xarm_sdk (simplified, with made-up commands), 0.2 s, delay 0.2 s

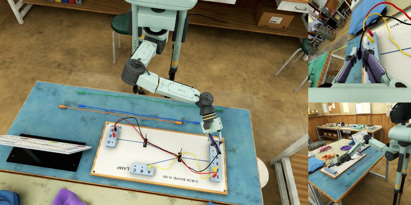R 793 387 908, 80 40 -44, 5 -78 -62, 11. Base. Camera 1247 90 1860, -58 -3 -82, -14 99 5
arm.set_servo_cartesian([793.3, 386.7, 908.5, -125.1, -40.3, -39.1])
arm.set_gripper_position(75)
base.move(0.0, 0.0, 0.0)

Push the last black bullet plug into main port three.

arm.set_servo_cartesian([812.7, 354.7, 913.8, -125.4, -67.9, -25.4])
arm.set_gripper_position(1)
